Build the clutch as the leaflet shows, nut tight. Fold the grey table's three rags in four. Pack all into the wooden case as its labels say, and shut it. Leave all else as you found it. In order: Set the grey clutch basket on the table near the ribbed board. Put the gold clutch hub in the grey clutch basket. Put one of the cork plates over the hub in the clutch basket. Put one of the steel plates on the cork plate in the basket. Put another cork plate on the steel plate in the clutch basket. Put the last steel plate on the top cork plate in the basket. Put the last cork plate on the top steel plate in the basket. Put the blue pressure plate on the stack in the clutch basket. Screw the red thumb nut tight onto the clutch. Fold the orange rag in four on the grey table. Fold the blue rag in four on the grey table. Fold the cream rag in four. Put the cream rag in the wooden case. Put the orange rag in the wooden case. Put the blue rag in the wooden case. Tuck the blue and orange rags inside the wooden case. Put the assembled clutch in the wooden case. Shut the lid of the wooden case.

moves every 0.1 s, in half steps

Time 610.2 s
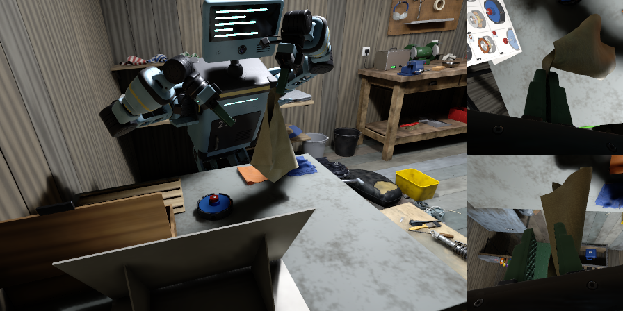C524 R494565451564577495476526593022e398562478 L533545461471587460537549579002e584532541

R501512507508498490500 L503482504490516481500
R502512508508498489500 L502482505490516481500
R502512508510498490500 L502482505490516481500
R501512507509498491500 L502482505491516479500
R501512507509498491500 L503482504491516479500
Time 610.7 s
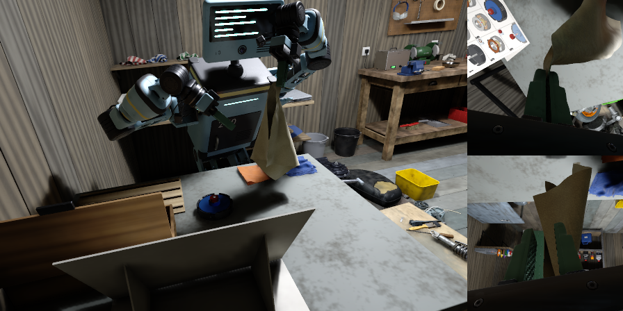C524 R494568453570572501476521595022e394566479 L533540462480587456555548568002e582528543

R501510507510498490500 L502482505490518481500
R501510507508498490500 L502482505490518481500
R501512507508498490500 L503480504490516481500
R501512507510498490500 L503482504492516482500
R501512507510498490500 L502482505492516482500
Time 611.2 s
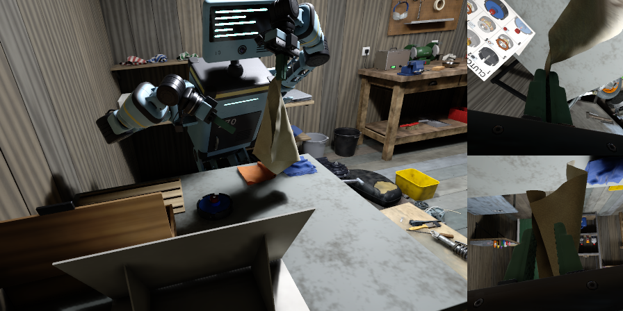C524 R494572455577563509476515596022e391570481 L534535463489586450574541553002e581525544

R503510506508498490500 L502480505490516481500
R501510507508498490500 L503480504490516481500
R502510508509498491500 L501486503490516481500
R504510505509498491500 L501490503490516481500
R504512505507498492500 L501490503490516481500
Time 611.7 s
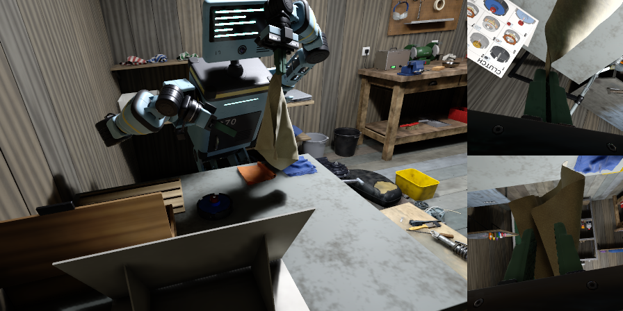C524 R495574456582556515476509597022e389573483 L534531464496582443588530538002e580522547

R504510505507498492500 L504490502492516482500
R503510506507498492500 L501492503490518481500
R504508505509498491500 L501490503490518481500
R504510505509498491500 L501490503490516481500
R506510506507498492500 L502490501490516481500
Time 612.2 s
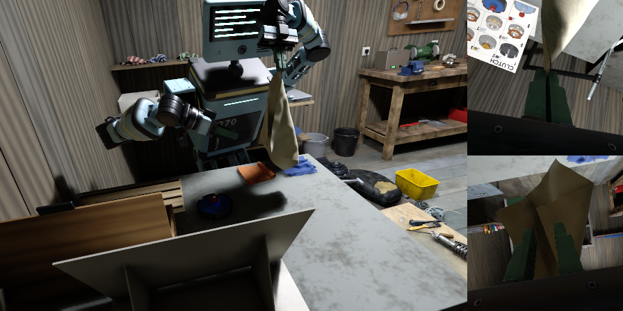C524 R496577458585548520475504597022e388576484 L535528465501577436596516521002e582520549

R505510507507498492500 L501492503490516481500
R503508506507498492500 L501490503492516482500e507506499
R504508505508500493500 L501490503492518482500e508508498
R504508505507500492500 L500492500492516482500
R503506504506498494500 L500494500493510487500
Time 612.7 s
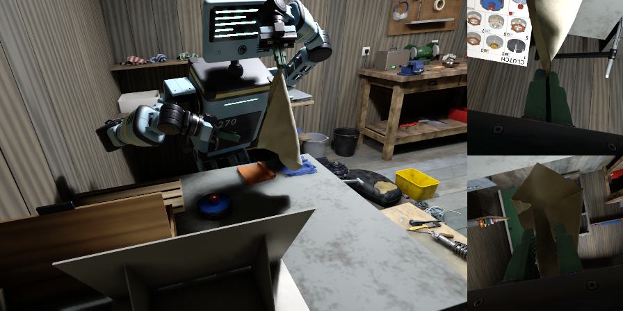C524 R497579459588541524474500597022e386579485 L535526465504571430600501506002e584521549

L499498502
R500502500500500500500
hold
hold
hold
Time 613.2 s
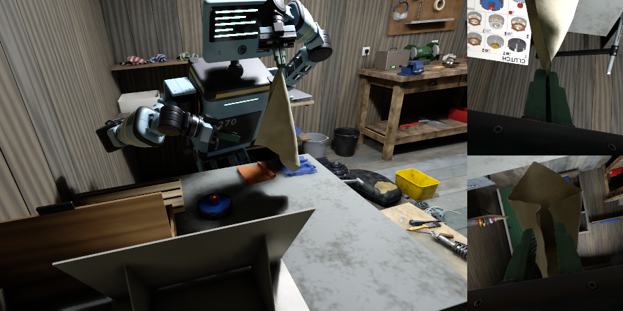C524 R497580459588541524474500596022e386579485 L535525465504571429600500506002e584521550

hold
hold
hold
hold
hold
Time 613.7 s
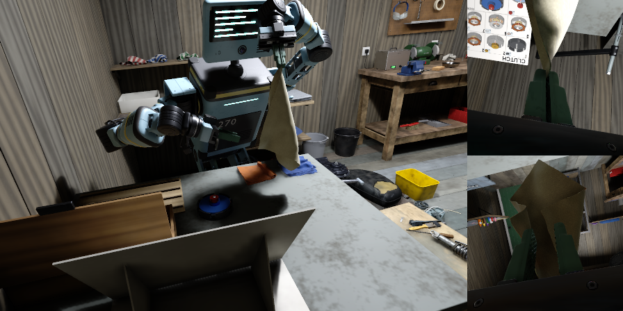C524 R497580459588541524474500596022e386579485 L535525465504571429600500506002e584521550

hold
hold
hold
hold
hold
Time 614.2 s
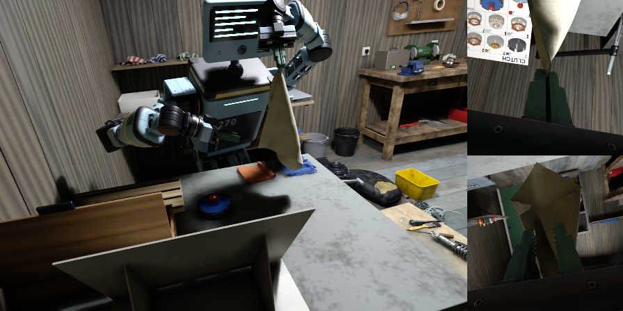C524 R497580459588541524474500596022e386579485 L535526465504571429600500506002e584521550

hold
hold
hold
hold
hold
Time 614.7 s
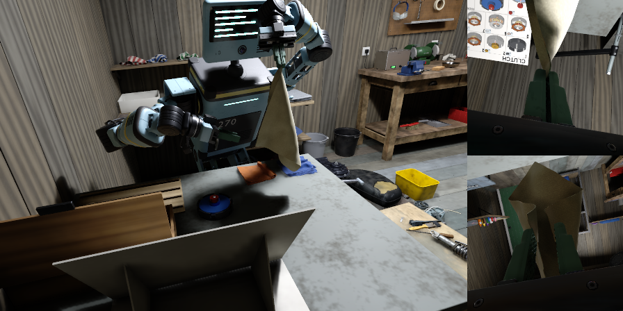C524 R497580459588541524474500596022e386579485 L535526465504571429600500506002e584521550

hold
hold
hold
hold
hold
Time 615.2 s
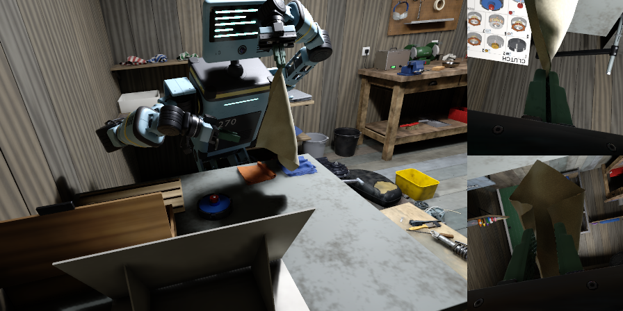C524 R497580459588541524474500596022e386579485 L535525465504571429600500506002e584521550

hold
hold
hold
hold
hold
